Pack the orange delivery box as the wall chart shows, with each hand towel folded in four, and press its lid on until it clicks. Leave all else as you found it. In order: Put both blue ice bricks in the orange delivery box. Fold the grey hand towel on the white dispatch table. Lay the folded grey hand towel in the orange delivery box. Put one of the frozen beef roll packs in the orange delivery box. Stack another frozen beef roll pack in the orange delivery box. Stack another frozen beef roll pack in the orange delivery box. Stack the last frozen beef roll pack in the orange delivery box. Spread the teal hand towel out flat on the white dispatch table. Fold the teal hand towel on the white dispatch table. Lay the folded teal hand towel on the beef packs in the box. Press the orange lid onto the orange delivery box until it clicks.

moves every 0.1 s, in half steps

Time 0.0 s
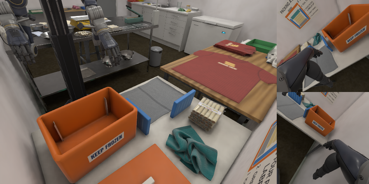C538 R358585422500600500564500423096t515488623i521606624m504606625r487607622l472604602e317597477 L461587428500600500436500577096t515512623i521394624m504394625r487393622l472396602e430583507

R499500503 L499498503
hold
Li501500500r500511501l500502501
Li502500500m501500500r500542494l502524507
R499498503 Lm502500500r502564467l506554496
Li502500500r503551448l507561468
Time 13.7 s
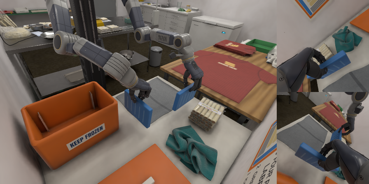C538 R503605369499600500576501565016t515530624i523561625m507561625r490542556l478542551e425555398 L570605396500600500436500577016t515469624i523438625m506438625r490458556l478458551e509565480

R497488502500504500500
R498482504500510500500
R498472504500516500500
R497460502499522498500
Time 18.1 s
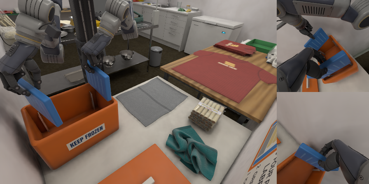C538 R416570335501600501440502420016t515529624i523561625m507561625r490543556l478542551e401569406 L458571375501600500575500566016t514469624i523438625m506438625r490458556l478458551e488554459

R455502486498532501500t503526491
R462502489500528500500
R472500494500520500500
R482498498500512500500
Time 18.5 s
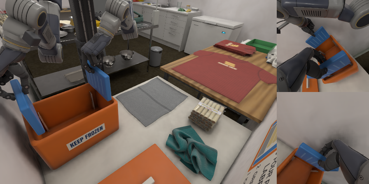C538 R409571332501600501426502432016t515529624i523561625m507560625r490543556l478542551e401568405 L458571375501600500575500566016t514469624i523438625m506438625r490458556l478458551e488554459

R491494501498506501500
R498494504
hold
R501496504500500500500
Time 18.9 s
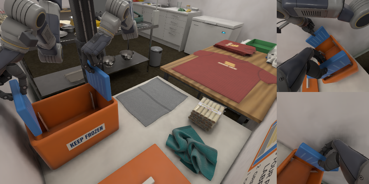C538 R408571332501600500425501434016t515529624i523561625m507560625r490543556l478542551e401568405 L458571375501600500575500566016t514469624i523438625m506438625r490458556l478458551e488554459

hold
Lt502474490r500499499
R501492504
R502492506 L502494506500500500500
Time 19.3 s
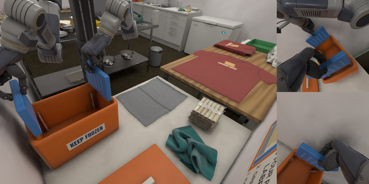C538 R408571332501600501425501434016t515529624i523561625m507560625r490543556l478542551e401568404 L458571375501600500575500566016t514469624i523438625m506438625r490457556l478458551e488554459

hold
L502494506
hold
hold
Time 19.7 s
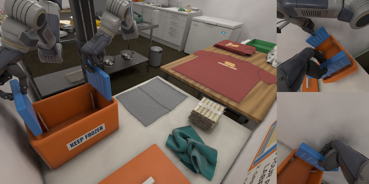C538 R408571332501600501425501434016t515529624i523561625m507560625r490543556l478542551e401568404 L458570376501600500575500566016t514469624i523438625m506438625r490457556l478458551e488554459

L502498506
L503502505
R502500503 L503504505
R502506503 L501508504501498502500
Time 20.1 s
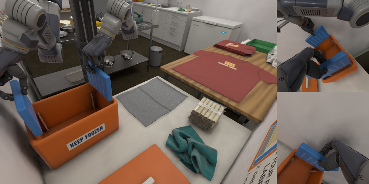C538 R408572332501600501425501434016t515529624i523561625m507560625r490543556l478542551e401568405 L458572376500600500575500567016t514469624i523438625m506438625r490457556l478458551e488554460

R501516504 L501516504
R501524504500498500500 L501524504
R501536504e492512517 L501534504
R501542504e491514520 L501544504
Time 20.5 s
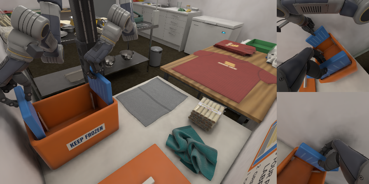C538 R409579332501600501426501433016t515529624i523561625m507560625r490543556l478542551e400571408 L458579376500600501574500567016t514469624i523438625m506438625r490457556l478458551e488556461

R501548504e494514523 L501548504
R501548504 L501548504
R501548504 L501550504
R501546504 L498548504
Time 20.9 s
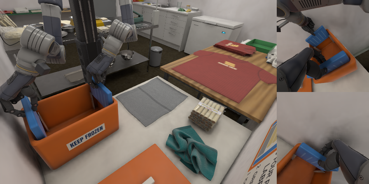C538 R409591332501600501426501433016t515529624i523561625m507560625r490543556l478542551e399574414 L459592376500600501574500567016t514469624i523438625m506438625r490457556l478458551e488560465

R501542504t502526490i499489496m498485492 L498542504
R501534504 L501534504
R501524504 L501524504
R501510504 L501510504
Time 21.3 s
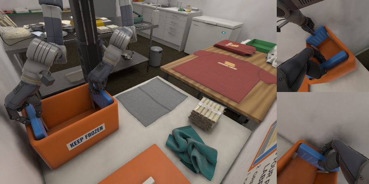C538 R409599332501600501426501433016t515529624i524560625m505560625r490543556l478542551e399576417 L458599376500600501574500567016t514469624i523438625m506438625r490457556l478458551e487562466

R501502504m500486493 L501500504
L501496504
hold
hold
Rt501514496i499494498m500493497 L501498504t501486496i499507498m500507497
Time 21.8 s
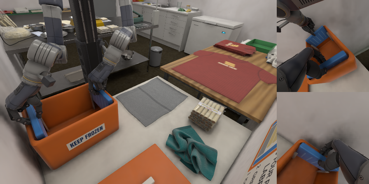C538 R409600332501600501426501433016t515529624i524560625m506560625r490543556l478542551e399576418 L458599376500600500574500567016t514469624i523438625m506438625r490457556l478458551e487562466

R502494506t499500500i499500500m500499500 L501496504t499500500i500501500m500501500
R503490505t500499500i500502500m500501500 L501494504t500502500i500499500m500499500
R503486505i500501500 L501490504t500500499
R504482507t500499500i500502500m500502500 L503482505t500500499i500499500m500499500
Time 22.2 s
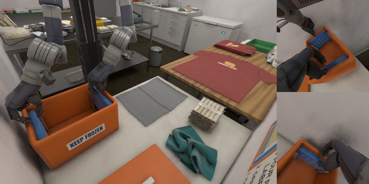C538 R409598332501600500426501433019t515528624i524562625m506561625r490543556l478542551e399576417 L458598376500600500574500567019t514471624i523437625m506437625r490457556l478458551e487562466

R507478510500496500500t500491500i500511500m500512500r500498504l500499501 L508478509500496500500t501508500i500491500m500491500r500501502l500501501
R519470519500490500500t500489500i500514500m500515500r500499504l501498505 L521472517500490500500t501512501i500487500m500487500r500502506l501502505
R536466529500484500500r500498507l500498504 L536470529500486500500r500501504l500502504
R553464542500478500500t500496500l501498506 L554470543498478501500r500501507l501502506
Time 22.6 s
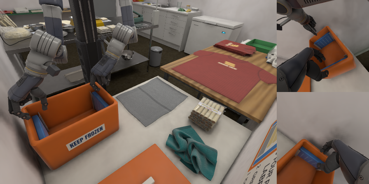C538 R413592335501600500431501428042t515518624i524575625m506575625r490541561l478540554e399576418 L463593379500600500570500572040t515480624i523426625m506425625r490459560l478460554e489564469

R568462553500474500500r500499505 L569472555498472501500
R577466560498470501500r500500502l501499504 L578478561500470500500r500501505l501501504
R581470562498466501500r500500502 L584484562502468499500r500500502
R581472562500466500500l500500501e508502505 L584492562502468499500
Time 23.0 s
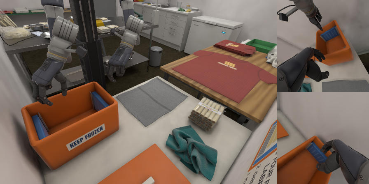C538 R430585347500600499449500414044t515517624i524576625m506576625r490540565l479539559e402577421 L480588391500600499551501586044t515483624i523424625m506424625r490460566l479461559e492572481

R581474562502468499500e509500496 L581504562500468500500
R582476564500468500500e515498497 L579518559500468500500
R582480564500468500500 L578530557500466500500
R584486562500468500500 L576540558500466500500
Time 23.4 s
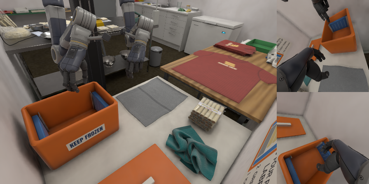C538 R448580361500600499471499404044t515517624i524576625m506576625r490540566l479539559e404577421 L497591404499600498528502596044t515483624i523424625m506424625r490460566l479461559e491578494

R583494561500466500500 L576546558502468499500
R577508560500466500500 L575550556502468499500
R572526556499468498500 L574550555499468498500
R563546550501468497500 L572550556499468498500
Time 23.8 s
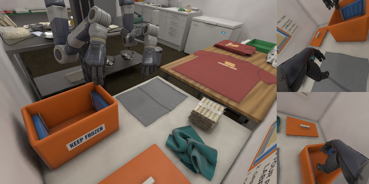C538 R466582374500600499497499400044t515517624i524576625m506576625r490540566l479539559e407578424 L514602416500600498503502600044t515483624i523424625m506424625r490460566l479461559e486582506

R556562545502468499500 L572548556500468500500
R552574540500466500500 L572548556500466500500
R548582538499466498500 L574550555500466500500
R547586536499468498500 L574550555500468500500
